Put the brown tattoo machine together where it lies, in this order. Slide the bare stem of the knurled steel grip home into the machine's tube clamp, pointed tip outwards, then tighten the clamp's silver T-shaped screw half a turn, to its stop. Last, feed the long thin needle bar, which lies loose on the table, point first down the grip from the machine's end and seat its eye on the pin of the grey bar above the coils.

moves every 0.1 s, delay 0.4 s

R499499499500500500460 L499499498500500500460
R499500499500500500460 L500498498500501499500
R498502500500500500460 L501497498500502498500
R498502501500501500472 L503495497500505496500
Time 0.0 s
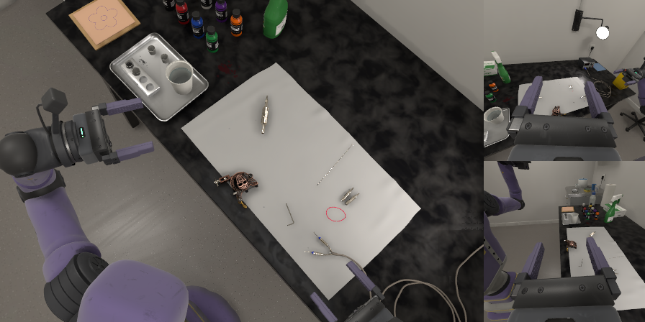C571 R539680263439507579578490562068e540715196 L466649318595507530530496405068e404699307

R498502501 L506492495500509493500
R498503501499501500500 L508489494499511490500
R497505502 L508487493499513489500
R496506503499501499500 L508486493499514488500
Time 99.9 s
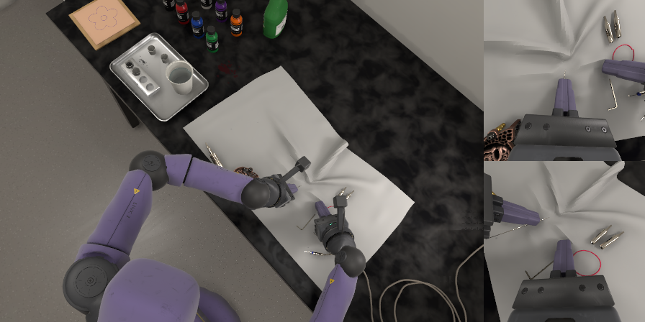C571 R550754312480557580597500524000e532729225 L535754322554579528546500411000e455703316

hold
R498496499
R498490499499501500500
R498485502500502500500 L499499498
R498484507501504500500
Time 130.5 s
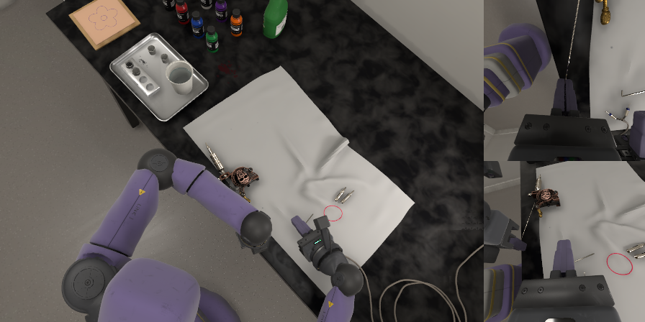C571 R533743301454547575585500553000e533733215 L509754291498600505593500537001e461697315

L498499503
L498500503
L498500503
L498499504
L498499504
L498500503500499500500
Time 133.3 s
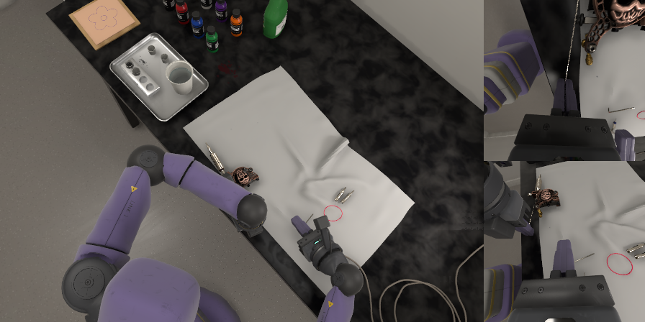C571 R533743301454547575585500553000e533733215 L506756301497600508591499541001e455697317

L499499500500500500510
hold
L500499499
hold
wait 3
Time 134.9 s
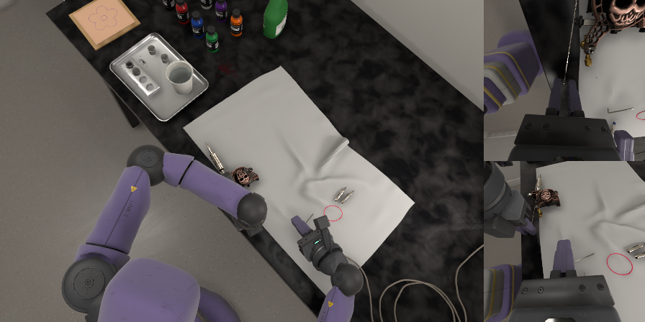C571 R533743301454547575585500553000e533733215 L506755302497600507591499542010e455697317

L501499500
hold
L499499500
L498499501
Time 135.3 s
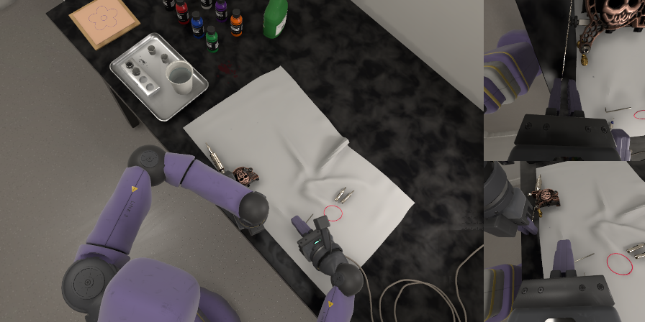C571 R533743301454547575585500553000e533733215 L507755302497600507591499541010e456697316

L497499502
L495499503
L494499505
L494499505
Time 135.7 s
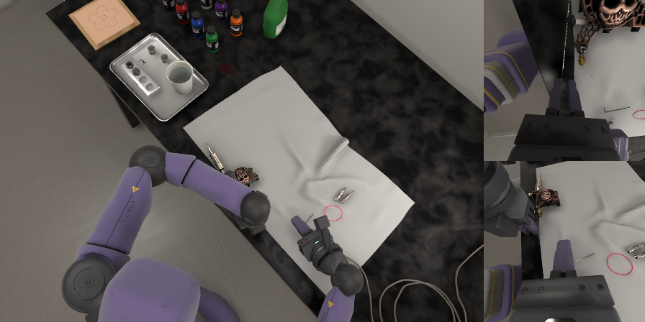C571 R533743301454547575585500553000e533733214 L507755303497600507591499541010e456697317

L495499504
L496499503
L497499502
hold
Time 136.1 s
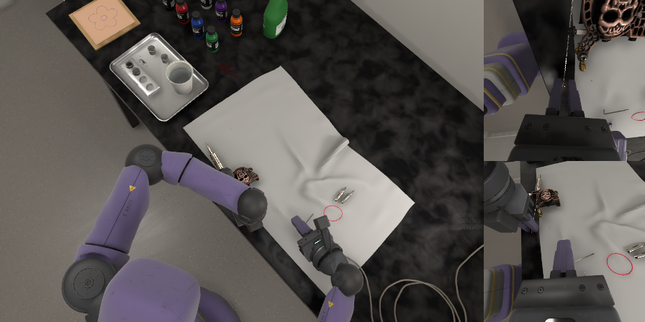C571 R533743301454547575585500553000e533733214 L505755305497600507591499541010e453697317

hold
hold
hold
hold
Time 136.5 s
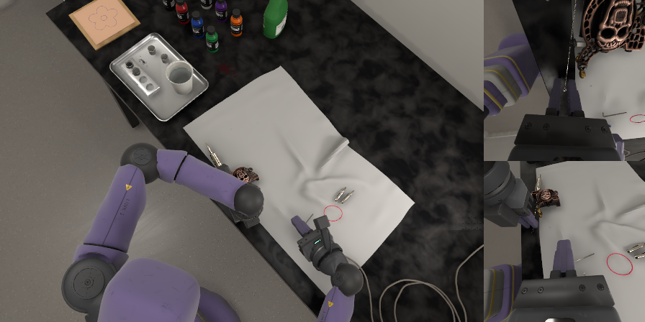C571 R533743301454547575585500553000e533733215 L504755306497600507591499541010e452697318

hold
hold
hold
hold
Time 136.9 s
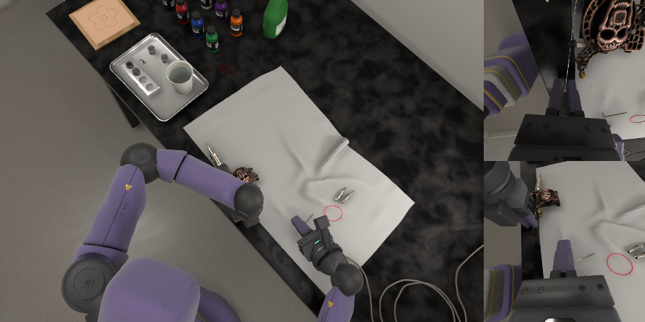C571 R533743301454547575585500553000e533733215 L504755306497600507591499541010e452697318

hold
hold
hold
L500500500501497501500
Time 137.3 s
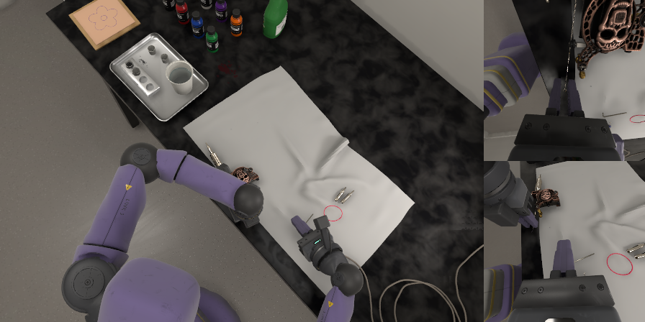C571 R533743301454547575585500553000e533733215 L504755306497600507591499541010e452697318

L501501501502495502500
hold
L500501499500499500500
hold
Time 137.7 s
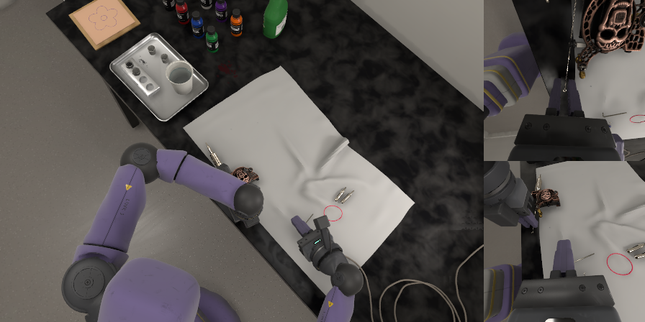C571 R533743301454547575585500553000e533733215 L504755306497600508591499542010e453697318

L499500499
hold
hold
hold
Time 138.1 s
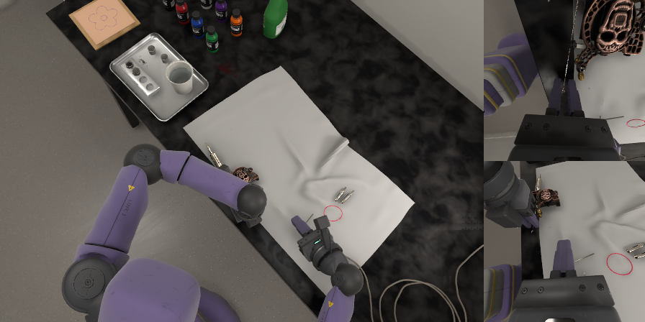C571 R533743301454547575585500553000e533733214 L505755307495600509589500546010e454697317

L499501499
hold
hold
hold
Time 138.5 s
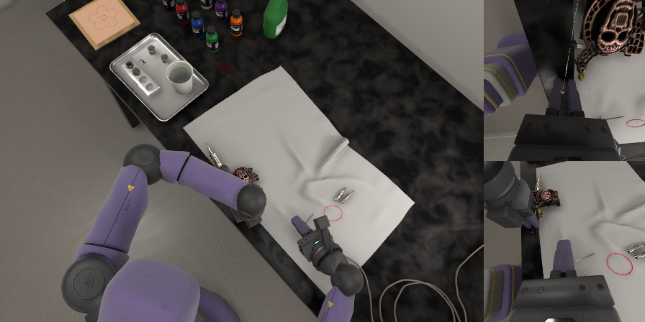C571 R533743301454547575585500553000e533733215 L505756307495600509589500546011e454697317

hold
hold
hold
L499500499
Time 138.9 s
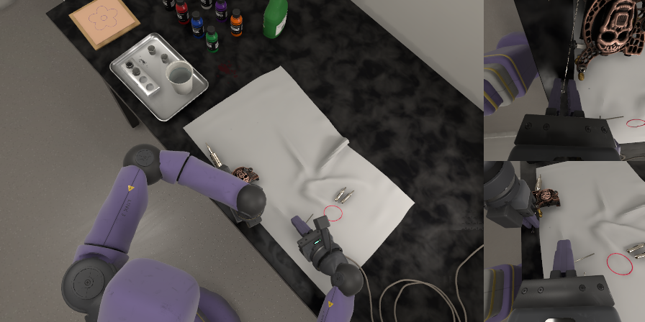C571 R533743301454547575585500553000e533733215 L505756307496600509589500546010e454697317

L499499499
L498499500
L498499501499500500500
L498499501
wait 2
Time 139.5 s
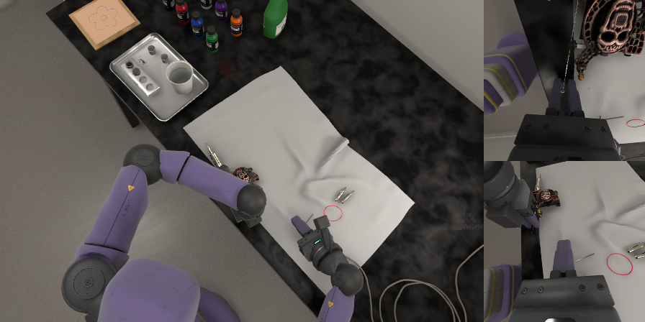C571 R533743301454547575585500553000e533733215 L505755307495600509589500546011e453697317

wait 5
L499498499
hold
hold
hold
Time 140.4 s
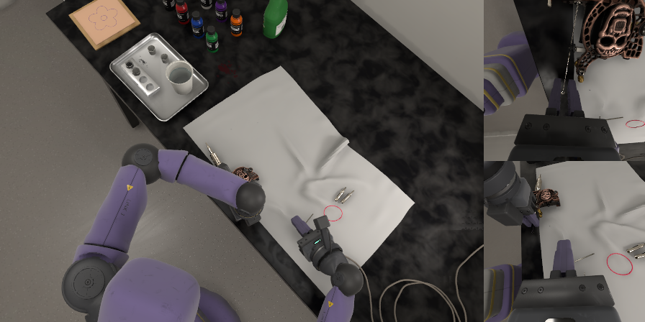C571 R533743301454547575585500553000e533733214 L504755308495600508589501546010e453697317

L500500499498500503500
L500501499497499505500
hold
L499500499500500501500
hold
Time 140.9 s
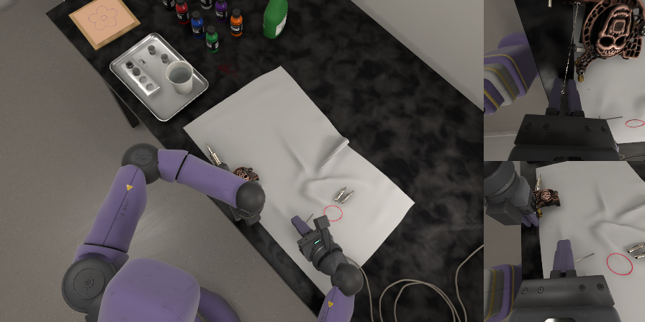C571 R533743301454547575585500553000e533733215 L504755308493600506589503546010e454697317

hold
L499501499500500500489
hold
hold
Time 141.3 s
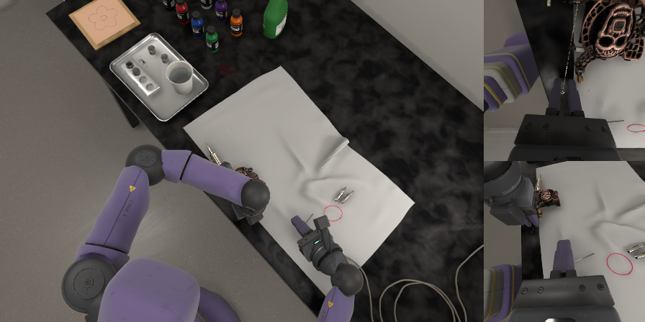C571 R533743301454547575585500553000e533733215 L504755308491599505588506546010e455697317

hold
hold
hold
hold
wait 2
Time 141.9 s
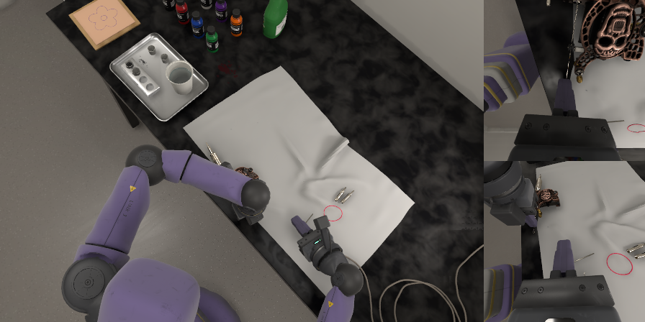C571 R533743301454547575585500553000e533733215 L504755308491599505588506546000e455697317

hold
hold
hold
hold
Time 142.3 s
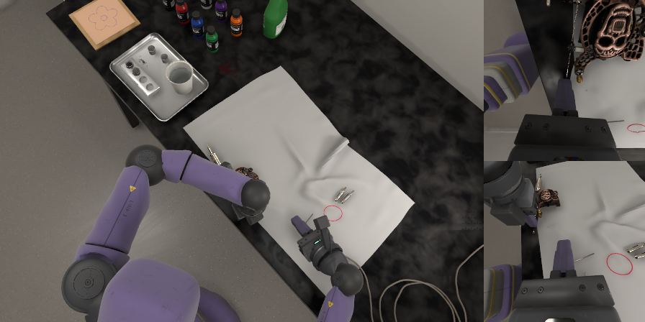C571 R533743301454547575585500553000e533733215 L504755308491599505588506546000e455697317

hold
hold
hold
hold
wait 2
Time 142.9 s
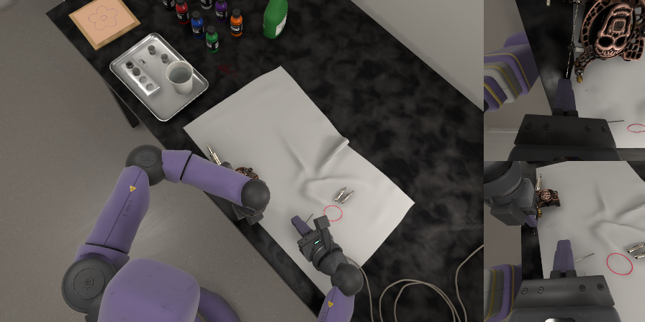C571 R533743301454547575585500553000e533733215 L504755308491599505588506546000e455697317

hold
hold
hold
hold
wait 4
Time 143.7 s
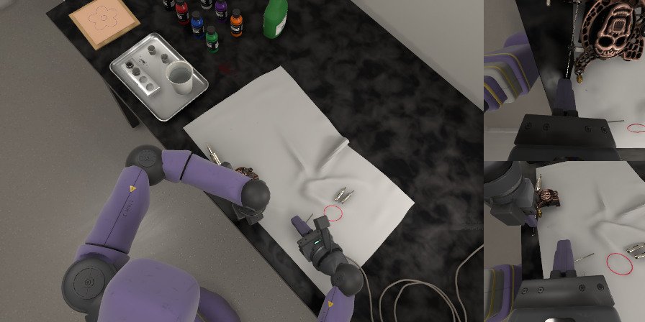C571 R533743301454547575585500553000e533733215 L504755308491599505588506546000e455697317

hold
hold
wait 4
L499499499
L499498499
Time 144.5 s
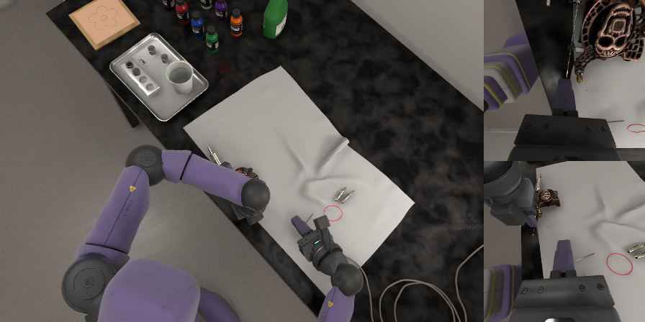C571 R533743301454547575585500553000e533733215 L504755308491599505588506546000e455697317

L499497499
L499497499
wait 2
L500499499502500497514
L500499498503500494510
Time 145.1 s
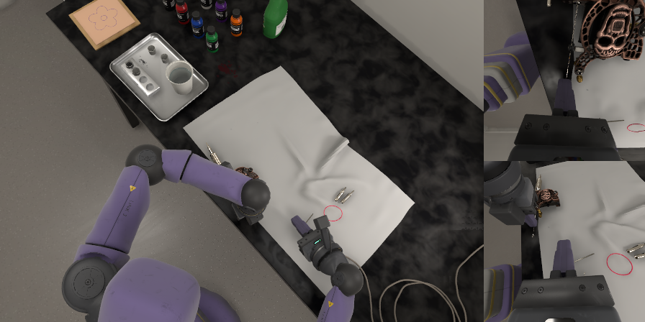C571 R533743301454547575585500553000e533733215 L504755308490599505588506546000e455697317

L499499498504501493500
L499499498503501494500
L500500498502501496500
L500500499
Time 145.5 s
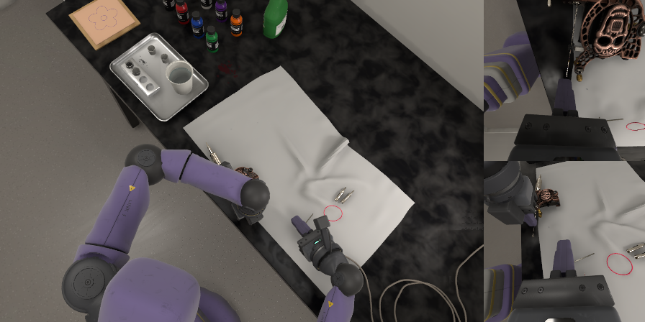C571 R533743301454547575585500553000e533733214 L505755307495600507589501546014e453697317

L499499499500500500500
L499499499
hold
hold
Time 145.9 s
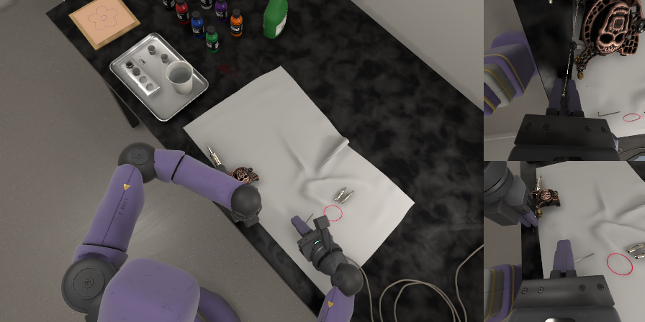C571 R533743301454547575585500553000e533733215 L505755307501599510589494545010e451697318

L501499497500501500500
L503500494499502500500
L503500494e509497498
L502500495e508499498
L501501497e504501499
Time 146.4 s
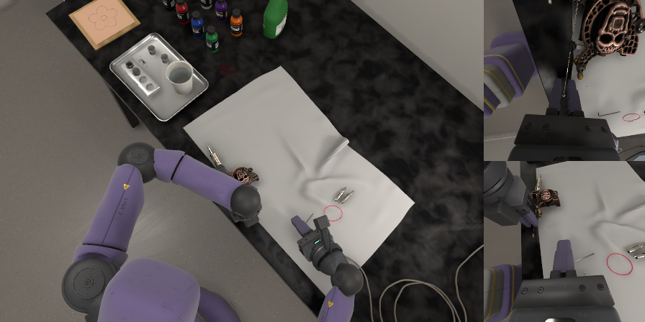C571 R533743301454547575585500553000e533733215 L505755307501599510589494545010e451697318

L500502498
L499501498
L498500498
L497500498
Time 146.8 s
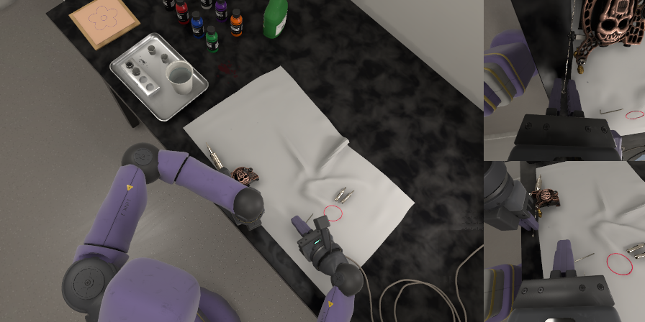C571 R533743301454547575585500553000e533733215 L506755305501600509590495544010e453697318

L497500498
L497500498
L497500498
L497500498
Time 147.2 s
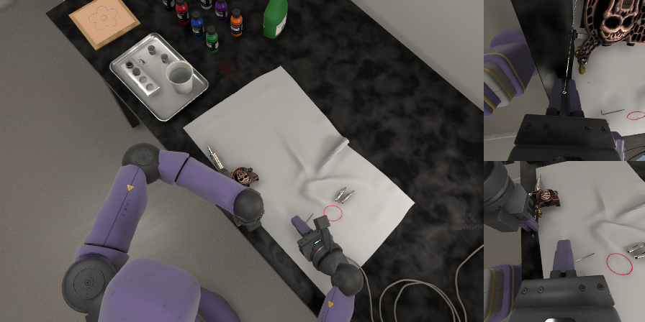C571 R533743301454547575585500553000e533733215 L506756305501600509590495544009e453697318

L497500498
L497500498
L497500498
hold
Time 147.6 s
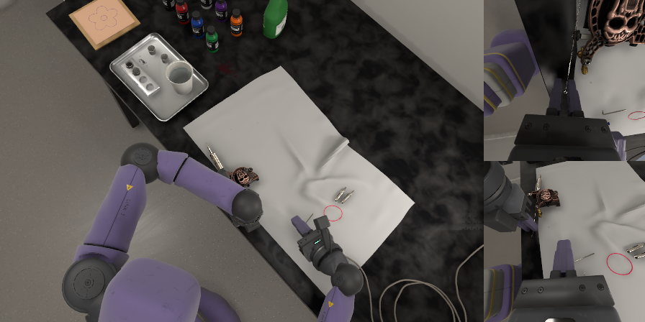C571 R533743301454547575585500553000e533733214 L505756304501600509590495544009e452697318

L500499499
L501499500
L502499500
L501500500
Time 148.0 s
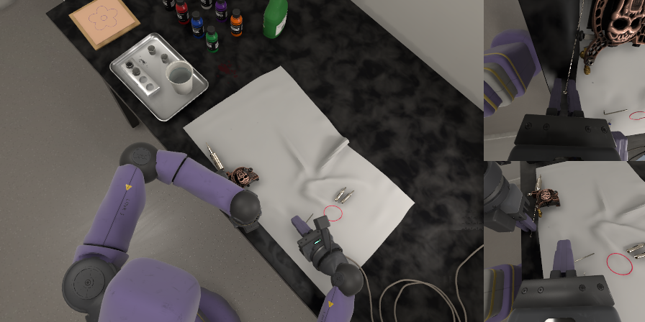C571 R533743301454547575585500553000e533733214 L504756304501600509590495544010e452697318

L501500500
hold
R499499499
hold
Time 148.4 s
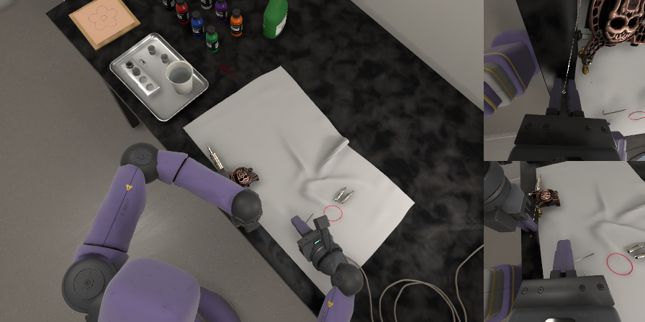C571 R533743301454547575585500553000e533733215 L505756304501600509590495544010e452697318

hold
hold
L499500499500500501497
L499500499499501503500
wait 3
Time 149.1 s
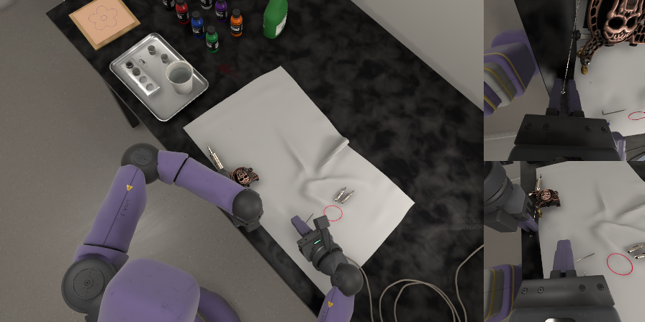C571 R533743301454547575585500553000e533733215 L505756304500600509590496544010e453697318

L500500499500500500495
hold
hold
hold
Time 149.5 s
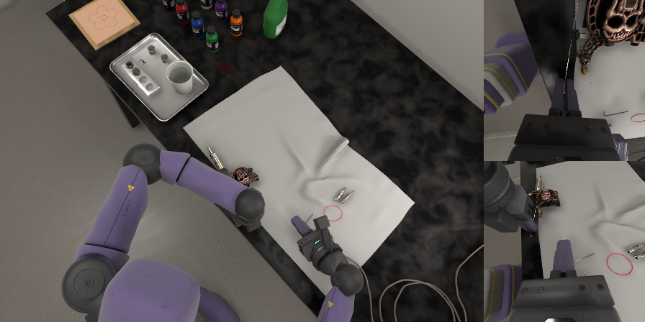C571 R533743301454547575585500553000e533733215 L505756304498600508590498543004e454697317

hold
hold
hold
hold
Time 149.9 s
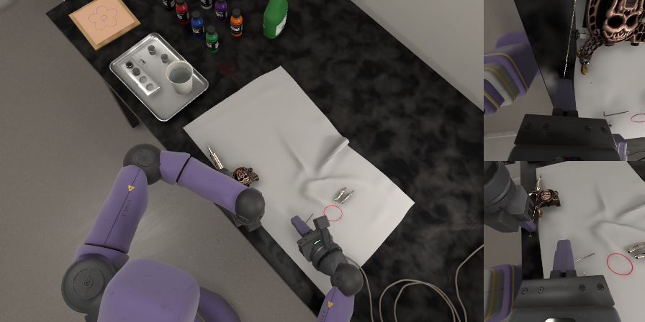C571 R533743301454547575585500553000e533733215 L505756304498600508590498543000e454697317

hold
hold
hold
hold
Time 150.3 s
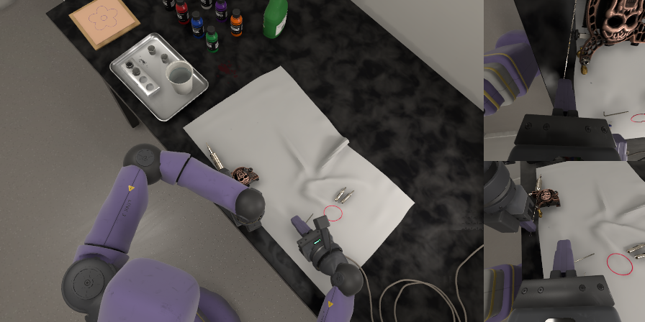C571 R533743301454547575585500553000e533733215 L505756304498600508590498543000e454697317

hold
hold
hold
hold
hold
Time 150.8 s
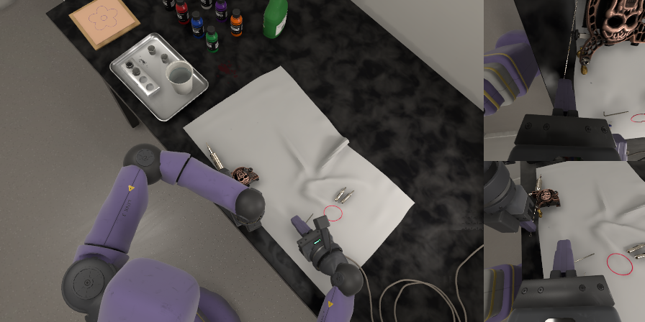C571 R533743301454547575585500553000e533733215 L505756304498600508590498543000e454697317

hold
hold
hold
hold
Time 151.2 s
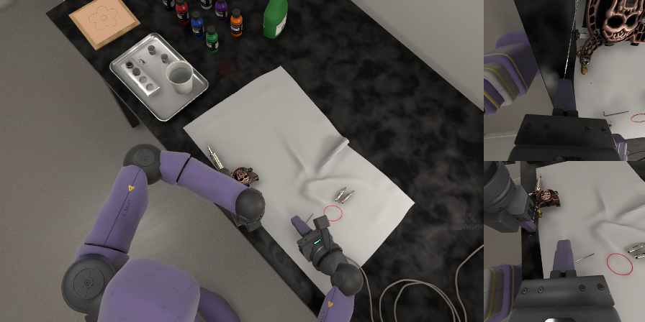C571 R533743301454547575585500553000e533733215 L505756304498600508590498543000e454697317

hold
hold
hold
hold
hold
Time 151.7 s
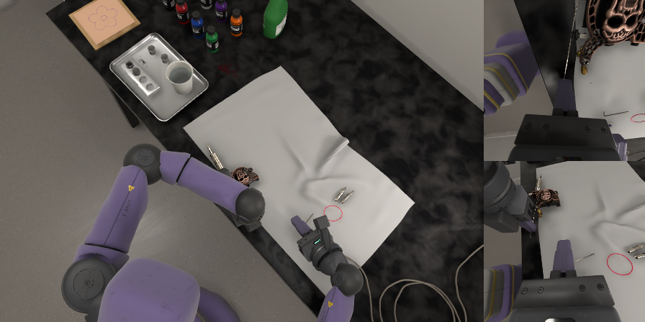C571 R533743301454547575585500553000e533733215 L505756304498600508590498543000e454697317

hold
hold
hold
hold
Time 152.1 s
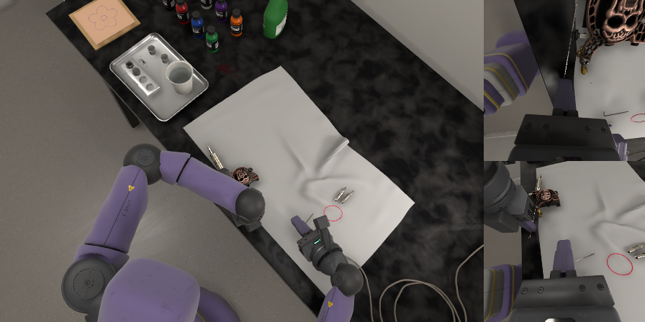C571 R533743301454547575585500553000e533733215 L505756304498600508590498543000e454697317

hold
hold
hold
hold
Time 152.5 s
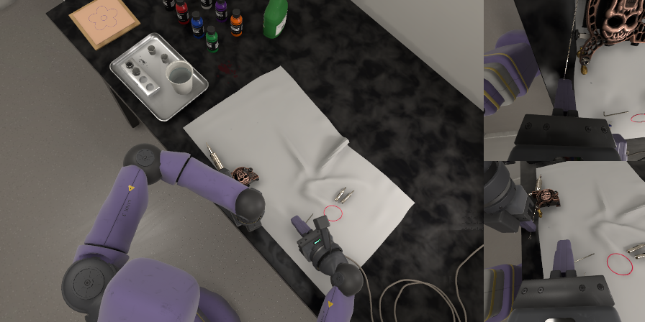C571 R533743301454547575585500553000e533733215 L505756304498600508590498543000e454697317

hold
hold
hold
hold
